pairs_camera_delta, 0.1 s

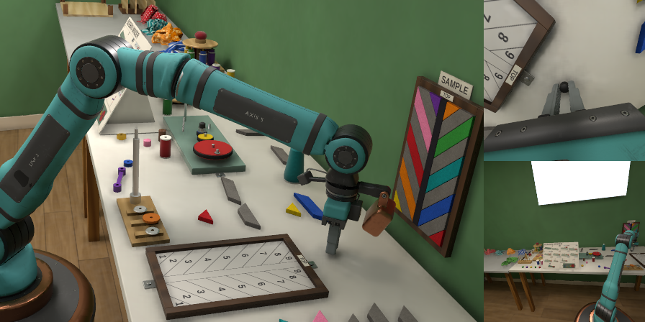R 193 180 1277, -8 91 41, 33 -36 87, 17. Base. Camera 690, 8 -91 -41

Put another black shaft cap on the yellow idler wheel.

position x=-2 y=-38 z=-10 rotation rx=-0.1 ry=+0.9 rz=+0.5 grip=-17 | base forward=+0 left=+0 turn_left=+0.0
